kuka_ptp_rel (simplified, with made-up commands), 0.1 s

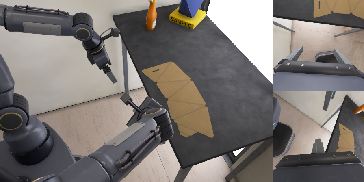R joints -21 14 -10 106 31 51 55, 440 -42 856, 15 68 -72, 86 27 44, 0. L joints -5 7 11 103 -22 59 11, 449 176 862, 29 -10 -95, -21 -98 4, 110. Torso joints 279. Base. Camera 223 -389 1483, 33 53 -78, 85 -52 0

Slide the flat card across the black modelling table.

R: PTP_REL {A1 2.12, A2 -1.37, A3 -0.23, A4 2.92, A5 5.33, A6 -2.12, A7 -1.62}
L: PTP_REL {A1 -0.92, A2 2.25, A3 0.45, A4 -1.15, A5 -1.16, A6 -1.97, A7 0.97}
